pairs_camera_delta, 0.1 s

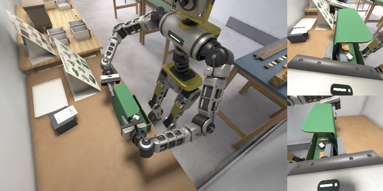R -165 -6 798, 34 90 -27, -87 19 -45, 15. L -91 114 706, -49 -44 75, 87 -18 45, 15. Base. Camera 806, 3 -62 -79

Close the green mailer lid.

R: position x=+23 y=-2 z=+18 rotation rx=-7.6 ry=-11.9 rz=+9.0 grip=-1 | L: position x=+23 y=-1 z=+17 rotation rx=-7.6 ry=-11.5 rz=+8.7 grip=-1 | base forward=+0 left=+0 turn_left=+0.0
